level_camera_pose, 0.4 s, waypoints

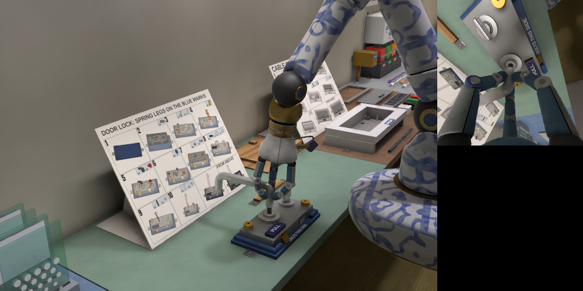R 111 502 983, -14 99 1, -12 -1 -99, 11, tips 0 -14 146, 10 6 145, -13 7 147. Base. Camera 1426, -1 36 93, 100 2 0
R528625496486599501488499401011t500500500i500500500m500500500 B500500500

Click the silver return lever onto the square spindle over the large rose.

R528628496486599502484499401021t499526483i474484480m533480471
